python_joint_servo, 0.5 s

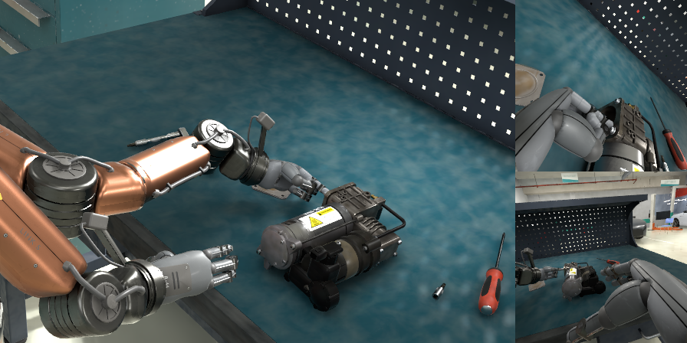R joints 2 27 -11 115 -89 -51 96, 503 -84 177, -4 86 -51, 97 15 18, 81, tips 13 -10 103, 18 89 104, 3 90 105, -11 90 102. L joints -33 107 -99 96 -21 -50 -151, 688 264 70, 89 -41 -18, -29 -83 47, 0, tips 18 -37 67, 14 -41 105, 5 -37 62, -9 -34 55. Torso joints 28. Camera 591 -946 874, -1 84 -54, 99 8 9
right.servo_j([0.041, 0.477, -0.199, 2.009, -1.547, -0.893, 1.671])
right.gripper.move(0.081)
right.move_thumb(0.013, -0.010, 0.103)
right.move_index(0.018, 0.089, 0.104)
right.move_middle(0.003, 0.090, 0.105)
right.move_ring(-0.011, 0.090, 0.102)
left.servo_j([-0.584, 1.865, -1.728, 1.682, -0.361, -0.881, -2.631])
left.gripper.move(0.000)
left.move_thumb(0.018, -0.037, 0.067)
left.move_index(0.014, -0.041, 0.105)
left.move_middle(0.005, -0.037, 0.062)
left.move_ring(-0.009, -0.034, 0.055)
torso.move(0.028)

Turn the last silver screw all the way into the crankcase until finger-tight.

left.servo_j([-0.619, 1.853, -1.732, 1.720, -0.387, -0.892, -2.623])
left.move_index(0.014, -0.044, 0.105)
left.move_middle(0.005, -0.036, 0.063)
